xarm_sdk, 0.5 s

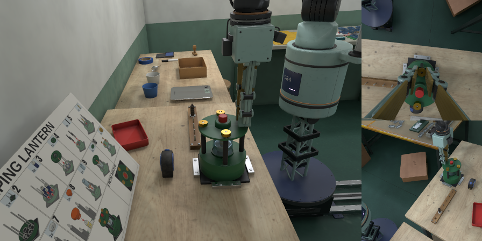R 703 466 181, 0 0 -100, 35 94 0, 23. Base. Camera 1049 998 525, -26 -83 -49, -94 33 -6
arm.set_servo_cartesian([703.4, 466.2, 180.6, -179.9, 0.0, 159.5])
arm.set_gripper_position(112)
base.move(0.0, 0.0, 0.0)

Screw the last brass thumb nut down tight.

arm.set_servo_cartesian([703.3, 466.0, 180.6, -180.0, 0.0, 111.4])
arm.set_gripper_position(0)
